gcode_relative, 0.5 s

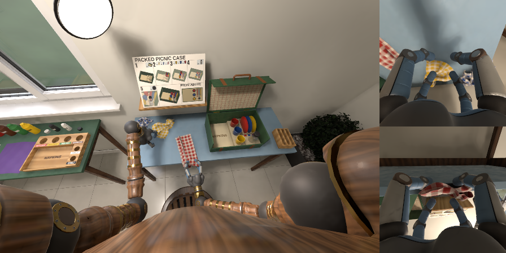R 395 -64 -1, 99 9 -11, 1 71 70, 69, tips 0 -47 178, 46 0 177, 0 41 177, -41 0 177. L 584 242 117, 20 -9 -97, -46 87 -18, 60, tips 0 39 179, 40 0 179, 0 -40 179, -40 0 179. Base. Camera 102 -9 1005, 53 -7 -84, -13 -99 0

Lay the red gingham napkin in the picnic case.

T1 G91 G1 X-5.2 Y-0.4 Z1.8 A0.0 B0.0 C0.0 S9.2
T1 M100 (thumb) 0.0 21.2 -7.3
T1 M100 (index) -21.0 -0.1 -6.1
T1 M100 (middle) -0.2 -21.2 -6.7
T1 M100 (ring) 20.0 0.0 -6.3
T2 G91 G1 X0.2 Y-0.6 Z0.0 A0.0 B0.0 C0.0 S59.7
